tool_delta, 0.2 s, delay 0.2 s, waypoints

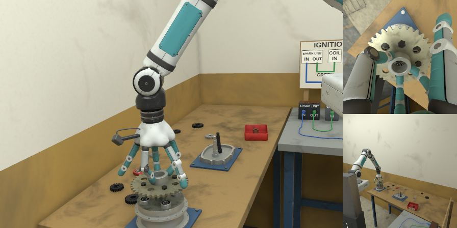R -66 390 831, 0 100 0, 48 0 88, 43, tips 0 -29 146, 98 -32 141, 17 24 146, -18 24 146, -90 -29 144. Camera 540, -2 27 96, 100 8 0

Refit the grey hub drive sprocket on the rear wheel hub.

R501500504500500500485t500532480i501500499m485477484r516474483l501500500
